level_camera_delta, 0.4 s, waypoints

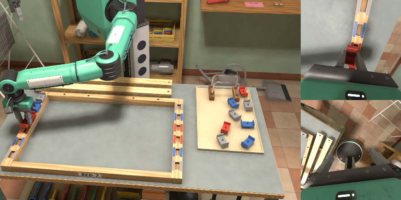R -670 692 1462, 0 100 0, -60 0 80, 110. L -529 920 937, 0 100 1, -99 0 13, 29. Base. Camera 1012, 0 65 76, 100 0 0

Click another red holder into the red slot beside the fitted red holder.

R500500500500500500500 L482523502499495501490 B501499500
